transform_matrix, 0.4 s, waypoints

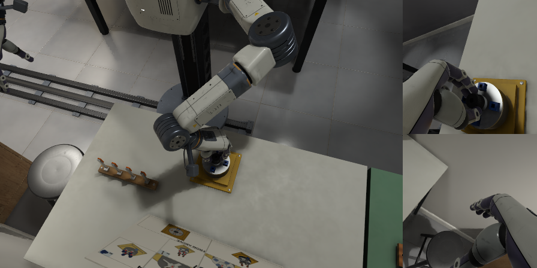R 540 -253 291, 0 0 -100, 100 0 0, 96, tips 15 -12 123, 21 106 124, 4 106 125, -13 107 122, -28 104 102. L 539 338 92, 0 0 -100, 60 -80 0, 22, tips 15 -26 124, 24 -62 126, 6 -64 125, -10 -40 66, -21 -39 60. Camera 850 448 834, -44 -21 -87, -32 94 -7
right matrix: 0.000 1.000 -0.001 0.540 1.000 0.000 0.000 -0.253 0.000 -0.001 -1.000 0.291; gripper: 0.096; thumb: 0.015 -0.012 0.123; index: 0.021 0.106 0.124; middle: 0.004 0.106 0.125; ring: -0.013 0.107 0.122; little: -0.028 0.104 0.102
left matrix: 0.796 0.605 0.000 0.539 0.605 -0.796 0.002 0.338 0.001 -0.002 -1.000 0.092; gripper: 0.022; thumb: 0.015 -0.026 0.124; index: 0.024 -0.062 0.126; middle: 0.006 -0.064 0.125; ring: -0.010 -0.040 0.066; little: -0.021 -0.039 0.060

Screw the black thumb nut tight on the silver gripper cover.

right matrix: 0.000 1.000 -0.001 0.541 1.000 0.000 0.001 -0.253 0.001 -0.001 -1.000 0.290
left matrix: 0.926 0.378 0.001 0.539 0.378 -0.926 0.001 0.337 0.001 -0.001 -1.000 0.092; gripper: 0.004; thumb: 0.016 -0.039 0.122; index: 0.023 -0.058 0.124; middle: 0.006 -0.060 0.123; ring: -0.010 -0.040 0.063; little: -0.020 -0.039 0.056
